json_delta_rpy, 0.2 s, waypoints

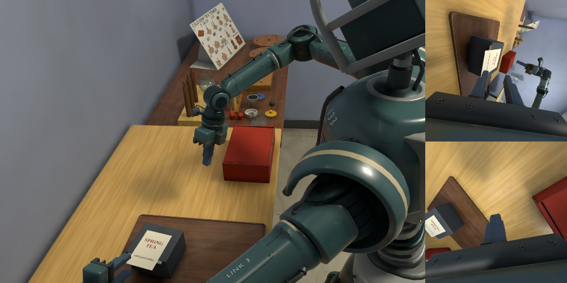R 529 -71 146, 12 25 -96, -6 -96 -26, 0. L 496 340 137, 18 -90 -39, 8 -39 92, 33. Base. Camera -49 678 878, 48 -66 -57, -84 -53 -10

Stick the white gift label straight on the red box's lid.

{"right": {"position": {"x": 0.1, "y": 0.1, "z": 0.0}}, "left": {"position": {"x": 1.4, "y": -6.6, "z": -25.6}, "rotation": {"roll": -4.5, "pitch": -0.8, "yaw": 0.0}}, "base": {"forward": 0.0, "left": -0.2, "turn_left": 0.0}}
